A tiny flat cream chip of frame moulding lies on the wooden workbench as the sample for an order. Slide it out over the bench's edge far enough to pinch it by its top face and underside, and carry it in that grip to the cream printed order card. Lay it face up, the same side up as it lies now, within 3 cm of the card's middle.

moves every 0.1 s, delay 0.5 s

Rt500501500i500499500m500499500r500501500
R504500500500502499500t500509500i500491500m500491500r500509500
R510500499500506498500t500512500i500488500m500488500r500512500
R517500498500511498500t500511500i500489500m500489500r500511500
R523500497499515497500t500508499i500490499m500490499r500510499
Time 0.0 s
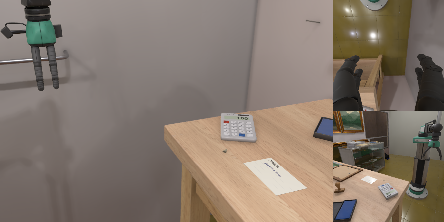C523 R424569468500600500464500593126t518426647i518574647m482574647r482426647e404507452

R527500496499517495500t500506500i500489500m500489500r500511500
R527499496500518495500t500505500i500489500m500489500r500511500
R527499495500518495500t500506500i500488500m500488500r500512500
R528499495500518495500t500507500i500489500m500489500r500511500
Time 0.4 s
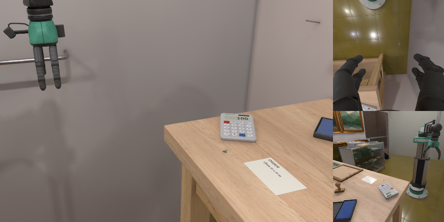C523 R428568467502600500473501596109t518438647i518562647m482562647r482438647e407507452

R528499495501518494500t500508500i500489500m500489500r500511500
R527499494501518494500t500508500i500488500m500488500r500512500
R527498493501517495500t500509500i500488500m500488500r500512500
R528498493501517495500t500509500i500488500m500488500r500512500
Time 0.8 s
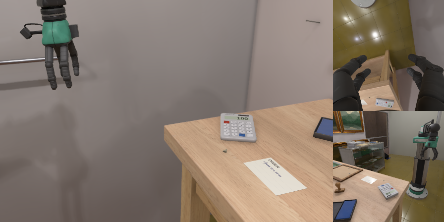C523 R438568466508600498496502600091t518444647i518551647m482551647r482449647e413507452

R527498493501518495500t500509500i500488500m500488500r500512500
R527498493502518494500t500512500i500487500m500487500r500513500
R527498492502517494500t500512500i500489500m500489500r500511500
R527498491502517494500t500512500i500494500m500494500r500506500
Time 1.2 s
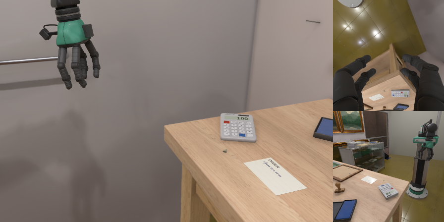C523 R451568463515599496524500597068t518454647i518538647m482538647r482463647e420507451

R527497492502517494500t500512500i500496500m500496500r500504500
R527497491502517494500t500505499i500492498m500492498r500508498
R527497491503517494500t500515495i500476490m500476490r500524490
R527497491503517494500t500503499i500497499m500497499r500503499
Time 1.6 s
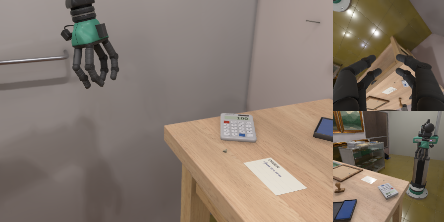C523 R465567459522597493552494585037t518469647i518522647m482522647r482478647e430507450

R526497490503517494500t500511497i500490496m500490496r500510496
R526497489503517493500t500497503i500514505m500511504r500489504
R527496488503517493500t500497502m500510503r500490503
R526496489504517493500
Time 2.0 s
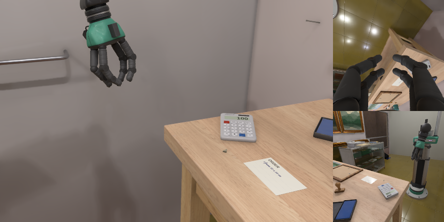C523 R477566455529595490571486568014t518481645i518511645m482511645r482489645e438507448

R526496489504517493500i500505501
R526496488504516493500
R526496487504516493500
R526496487504516493500
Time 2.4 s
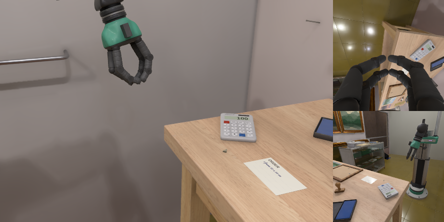C523 R488564451534593487584477550008t518486645i518510644m482510645r482490645e444507447

R526495487505516492500
R526495487505516492500
R525495486505516492500
R525495486505516492500
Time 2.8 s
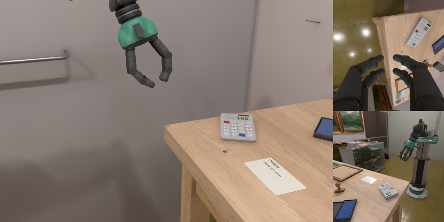C523 R501562445540590482591464522020t518482646i518518647m482518646r482482646e454507444

R525495485505516492500
R525495485505515492500
R523495486505514492500
R519495488504512493500
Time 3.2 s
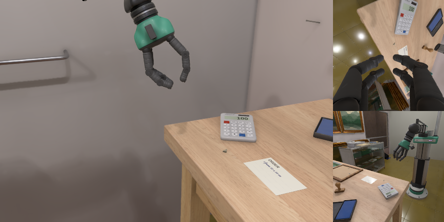C523 R513560439545586479588453496020t518482646i518518646m482518646r482482646e462507441

R514496491503509495500
R511497494502506496500
R506498496502504498500
R502499498
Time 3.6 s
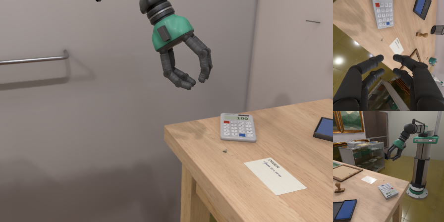C523 R524558432550583474578444472020t518482646i518518647m482518646r482482646e470507438

hold
hold
Rt500512499i500513500m500513500r500512499
Rt500529487m500517502r500518492
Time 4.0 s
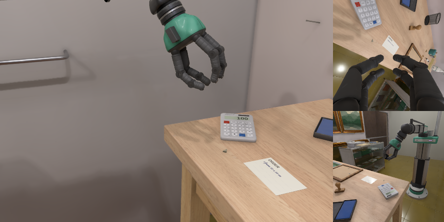C523 R529557429552581472571441462020t518482646i518518646m482518646r482482646e473507437

Rt500532480i500513500m500518502r500518492
Rt500528478i500508500m500518501r500517491
Rt500515486m500516499r500516490
Rt500507492m500514498r500514489
Rt500502497r500510491
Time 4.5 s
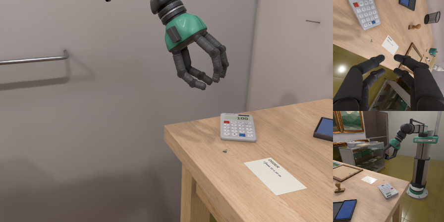C523 R529557429552581472571441461019t518489646i518523647m482523647r482487646e474507436

Rt500500498r500506492
Rt500500496r500504493
Rt500500496r500503494
Rt500500496r500502494
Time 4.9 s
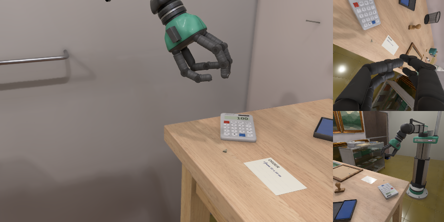C523 R529557429552581472571441461000t518522623i518533647m482544648r482509634e474507436

Rt500500496r500502494
R500501500t500500496r500502494
R500503500r500501494e499504501
R500508500r500501494e499509501
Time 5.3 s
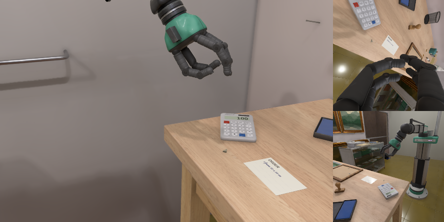C523 R529557429552581472571441461000t518523618i518534647m482551647r482517623e474507436

R500514500r500501494e499514500
R500519500t500500502r500500496e500519500
R500524500t500500503e501521499
R500528500e503522499
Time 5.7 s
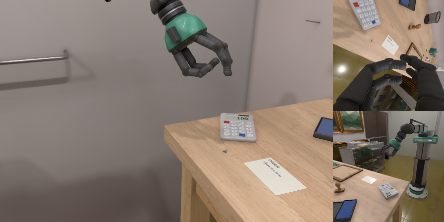C523 R529557429552581472571441461000t518523613i518534647m482551647r482520616e474507436

R500528500t500500502e503522499
R500525500499500498500e501521500
R500525500e500521500
R500525500e501521500
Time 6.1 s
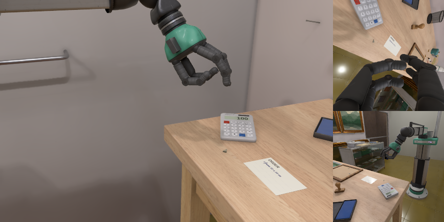C523 R529565429551581472571442461000t518523615i518534647m482551647r482520610e474515436

R500525500e501521500
R500526500e501521500
R500525500e501521500
R500526500e501521500
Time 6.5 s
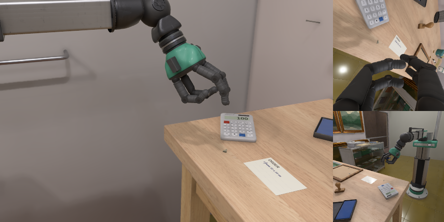C523 R529574429551582473572442461000t518523616i518534647m482551647r482520610e474523436

R500526500e501521500
R500526500e501521500
R500526500e501521500
R500525500e500521500
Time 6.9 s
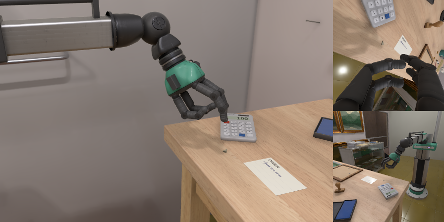C523 R529585429551582473572442461000t518523616i518534647m482551647r482520610e474535436

R500523500e500521501
R500519500e498521502
R500513501e498515501
R500506500e500507501
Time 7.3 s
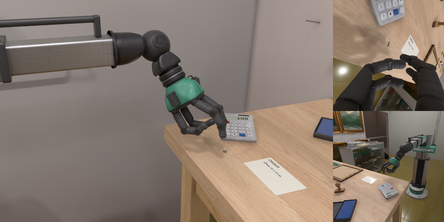C523 R529595429551582473572442461000t518523616i518534647m482551647r482520610e474545436

hold
hold
hold
R502501502500501501500
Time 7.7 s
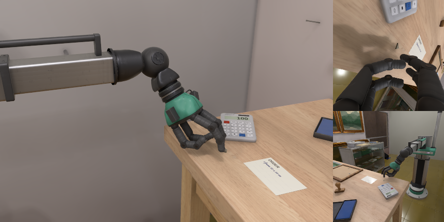C523 R529603429552581472571441462000t518523616i518534647m482551647r482520610e474554437

R504502503501502501500t500499500
R506502505501503501500
R506501505500503501500
R506502505500503501500
R505502504501503502500
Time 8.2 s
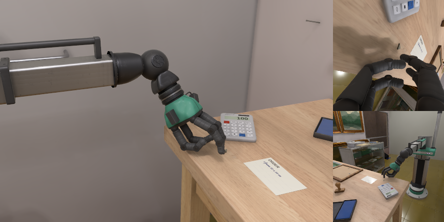C523 R529604429551581472571441461000t518523616i518534647m482551647r482520610e474554437

R504503503502502502500
R503504502502501503500
R501504501502501503500
R500503501501500502500
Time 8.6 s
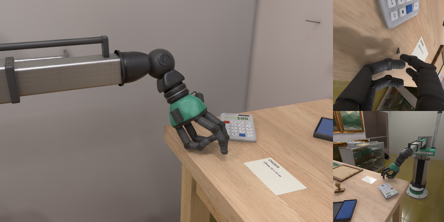C523 R532604431549582470570443457000t518522617i518534647m482551647r482520610e479554440

R500502500501500502500
hold
R500502500501500501500i500499500
hold
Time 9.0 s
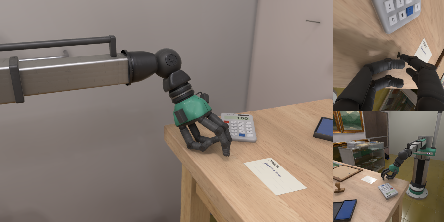C523 R533606432545585471571447454000t518522616i518534647m482551647r482520610e482554440

hold
hold
R500501498500498500500t500501500
R500500497499495500500
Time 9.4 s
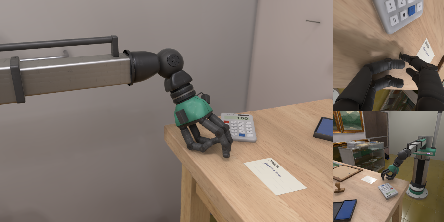C523 R533607432544586472572448454000t518522616i518537646m482551647r482520610e483554440

R499500495499491500500
R498501494500488501500
R497501493501486501500
R497501492500483500500
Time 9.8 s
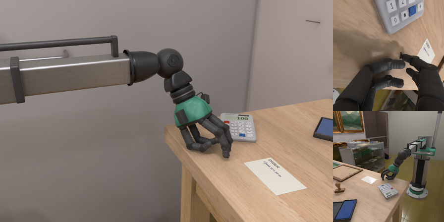C523 R533607432544586473572448454000t518522616i518537646m482551647r482520610e483554440

R497500492500482500500
R498501492500482501500
R499501492500481501500
R499500492500481500500
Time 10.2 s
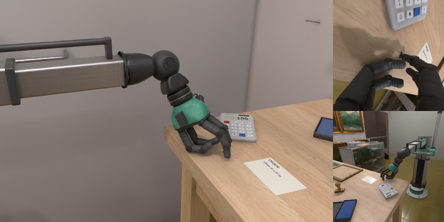C523 R532607430548586481579448468000t518523616i518538646m482551647r482520610e479554433

R499500492500482500500
R499501493500482501500
R500501494500482501500
R500500493500482500500
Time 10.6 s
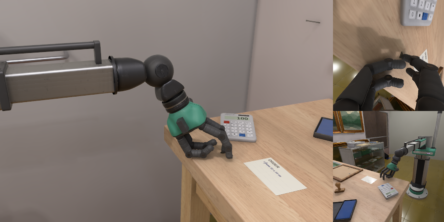C523 R531607427551586493585448488000t518523616i518538646m482551647r482520610e476554425

R501501494500481500500
R501501494500481501500
R501501494500482501500
R501500494499482500500
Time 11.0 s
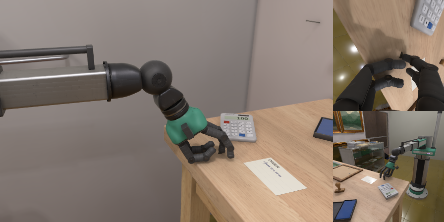C523 R530607424551586509584448515000t518523616i518538647m482551647r482520610e475554412

R502501495499482500500
R503501496500482501500
R503501496500482501500
R502501497500482500500
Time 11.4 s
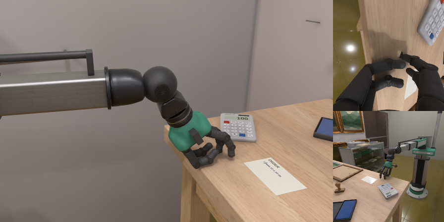C523 R530607422546586523577448538000t518523616i518538647m482551647r482520610e478554403

R502501497499482500500
R503501497499482500500
R504501498500481500500
R503501499500481501500
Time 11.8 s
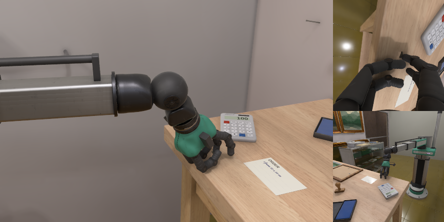C523 R531607420538586535564448557000t518523616i518538647m482551647r482520610e483554395

R503501498500482501500
R503501499499482500500
R503501500499482500500
R503501501500482500500
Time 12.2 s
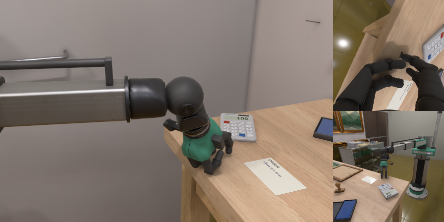C523 R532607420528585544545448573000t518523616i518538647m482551647r482520610e490554389

R503501501500482500500
R503501501499482500500
R503501501499482500500
R502501502499482501500
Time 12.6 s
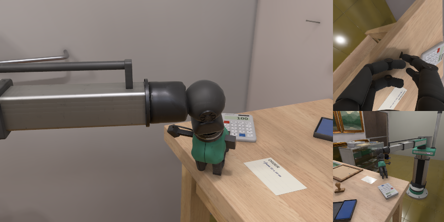C523 R533607419514586550523448582000t518523616i518538647m482551647r482520610e499554386

R502501502499482501500
R502501503500482500500
R502501503500481500500
R501501503499481500500
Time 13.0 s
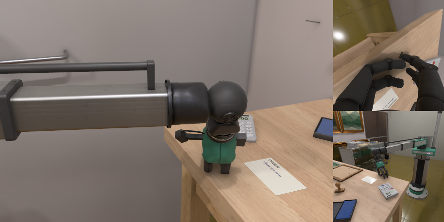C523 R533607420500586552499448586000t518523616i518538647m482551647r482520610e508554385

R501501504499482500500
R501501505499482500500
R500501505499482500500
R499501505500483500500
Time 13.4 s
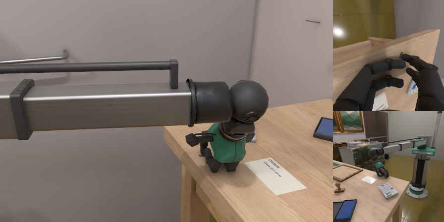C523 R534607421485585550476448582000t518523616i518537647m482551647r482520610e518554387

R500501504500485500500
R500501503499487500500
R499501503499490500500
R499501503500493500500
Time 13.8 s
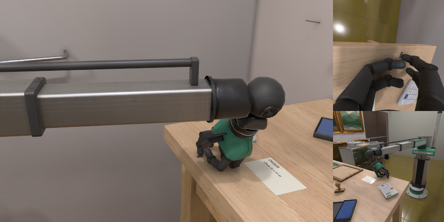C523 R534607422474586544457448574000t518523616i518538646m482551647r482520610e524554391

R500500501
R500499501501500501500
R500496500503500503500
R500494501504500504500
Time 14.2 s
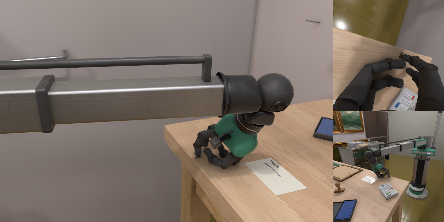C523 R533607424464585538442448562000t518523616i518537646m482551647r482520610e530554396

R502491503505500505500
R504489505506500506500
R505490505506500506500
R504492504504500504500
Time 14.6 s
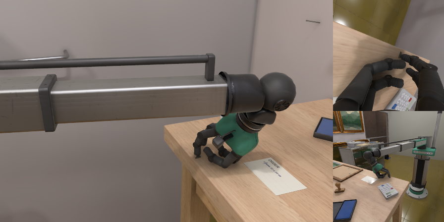C523 R533606424461584538440445558000t518523616i518535647m482551647r482520610e532554397

R502496502502500502500
hold
hold
R499499498501504501500
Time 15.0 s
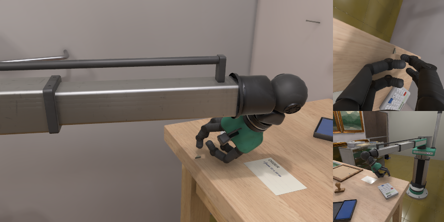C523 R534601426454577544445436553000t518523616i518535647m482551647r482520610e537554395

R499498497501508501500
R498497496502512501500
R497496496502516502500
R497496494502517502500
